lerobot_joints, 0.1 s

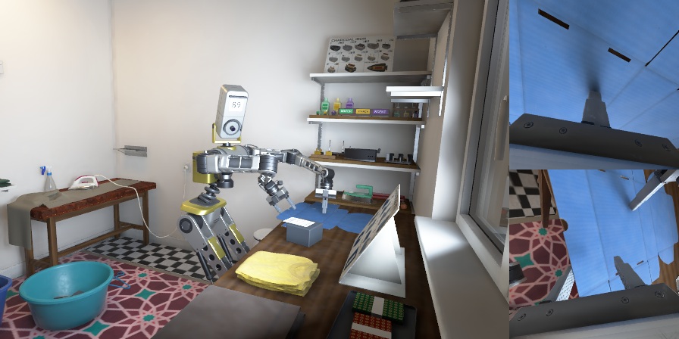R joints 94 -2 -114 114 -136 75 41, 362 98 26, 57 23 -79, 82 -8 57, 71. L joints 87 41 -100 75 -76 68 -52, 537 204 17, 3 -27 -96, 99 13 -1, 0. Torso joints 299. Base. Camera 833 -1524 507, -38 91 -16, 92 39 3
{"right_j1.pos": 93.9, "right_j2.pos": -2.2, "right_j3.pos": -113.5, "right_j4.pos": 114.4, "right_j5.pos": -135.8, "right_j6.pos": 75.1, "right_j7.pos": 40.9, "right_grip.pos": 64, "left_j1.pos": 87.0, "left_j2.pos": 40.9, "left_j3.pos": -99.9, "left_j4.pos": 74.8, "left_j5.pos": -75.8, "left_j6.pos": 68.0, "left_j7.pos": -52.4, "left_grip.pos": 0, "t1.pos": 299.0, "forward.pos": 0.0, "left.pos": 0.0, "turn_left.pos": 0.0}

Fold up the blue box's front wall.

{"right_j1.pos": 98.2, "right_j2.pos": 0.2, "right_j3.pos": -110.1, "right_j4.pos": 114.0, "right_j5.pos": -130.2, "right_j6.pos": 73.6, "right_j7.pos": 36.6, "right_grip.pos": 64, "left_j1.pos": 86.2, "left_j2.pos": 40.6, "left_j3.pos": -100.4, "left_j4.pos": 74.0, "left_j5.pos": -76.1, "left_j6.pos": 67.8, "left_j7.pos": -52.7, "left_grip.pos": 1, "t1.pos": 299.1, "forward.pos": 0.0, "left.pos": 0.0, "turn_left.pos": 0.0}
